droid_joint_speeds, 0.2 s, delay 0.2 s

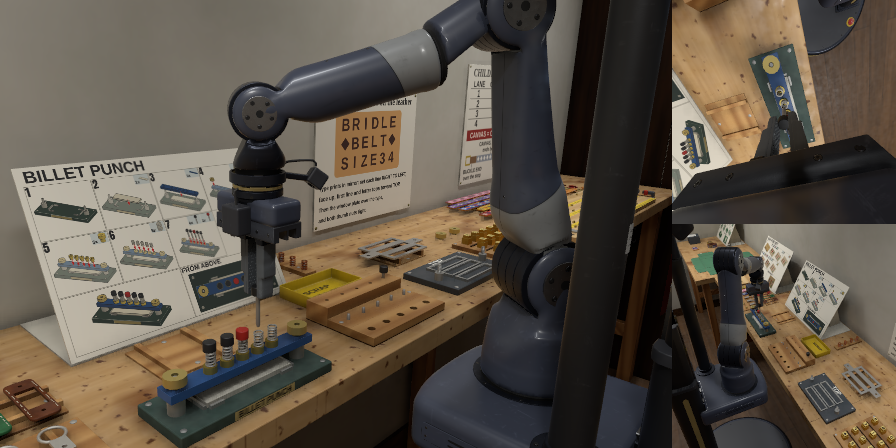R joints -55 20 87 0 72 -36, 298 335 144, 0 0 -100, -100 -1 0, 15. Torso joints 451. Base. Camera -239 779 413, 65 -72 -26, -74 -68 3

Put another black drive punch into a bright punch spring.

[0.00, 0.07, 0.10, 0.00, -0.17, 0.00, 1.00, 0.000, 0.000, 0.000, 0.00]
